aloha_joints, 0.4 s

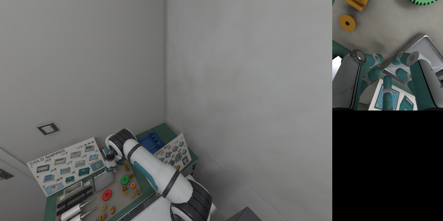R joints -21 71 72 12 30 -69, 656 264 65, 7 14 -99, 17 97 15, 35, tips 0 -27 147, 23 -7 146, 14 20 146, -14 20 146, -23 -8 146. Torso joints 872. Base. Camera 17 141 1033, 67 -44 -60, -55 -83 0
[-0.375, 1.240, 1.264, 0.218, 0.523, -1.200, 0.22, 0.000, -0.027, 0.147, 0.023, -0.007, 0.146, 0.014, 0.020, 0.146, -0.014, 0.020, 0.146, -0.023, -0.008, 0.146, 0.872, 0.000, 0.000, 0.000]

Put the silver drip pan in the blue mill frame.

[-0.382, 1.215, 1.342, 0.300, 0.448, -1.374, 0.22, 0.000, -0.026, 0.146, 0.024, -0.008, 0.147, 0.015, 0.021, 0.146, -0.015, 0.021, 0.146, -0.025, -0.008, 0.146, 0.872, 0.000, 0.000, 0.000]
